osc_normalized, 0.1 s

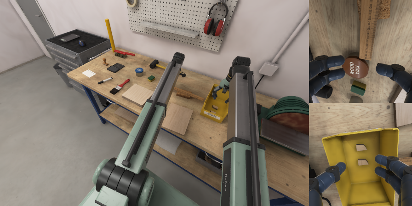R 716 -5 162, 2 0 -100, 7 100 1, 50, tips 0 -34 146, 12 33 146, -12 33 146. L 786 364 102, 24 20 -95, -97 1 -25, 48, tips 0 33 130, 12 -32 130, -12 -32 130. Camera 27 43 733, 57 36 -74, 54 -84 0

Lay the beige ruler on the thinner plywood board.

[0.000, 0.000, 0.000, 0.000, 0.000, 0.000, 0.21, 0.000, 0.000, 0.000, 0.000, 0.000, 0.000, 0.000, 0.000, 0.000, 0.000, 0.000, 0.000, 0.000, 0.000, 0.000, 0.24, 0.000, 0.000, 0.000, 0.000, 0.000, 0.000, 0.000, 0.000, 0.000]
